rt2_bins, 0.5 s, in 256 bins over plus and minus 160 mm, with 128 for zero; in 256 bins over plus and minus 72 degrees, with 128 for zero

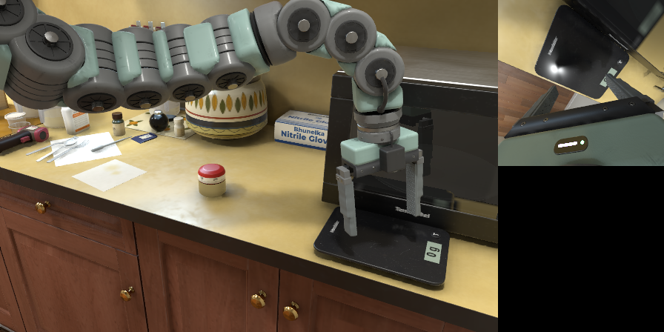R 382 -548 86, 2 -17 -98, 69 -71 14, 110. Camera -252 -614 464, 81 41 -43, 45 -89 0

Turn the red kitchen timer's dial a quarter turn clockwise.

0 128 165 145 110 126 122 0
